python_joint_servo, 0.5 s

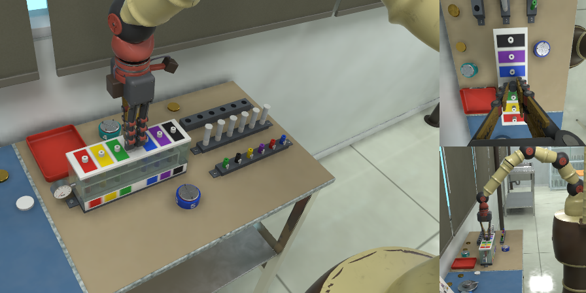R joints -22 31 28 77 0 43 -77, 630 240 148, -1 -1 -100, -99 -16 1, 18. Torso joints 262. Camera 0 447 782, 59 -41 -69, -43 -89 16
arm.servo_j([-0.381, 0.538, 0.494, 1.352, -0.004, 0.759, -1.350])
arm.gripper.move(0.018)
torso.move(0.262)

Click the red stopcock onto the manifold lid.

arm.servo_j([-0.382, 0.538, 0.493, 1.351, -0.005, 0.761, -1.349])
arm.gripper.move(0.032)
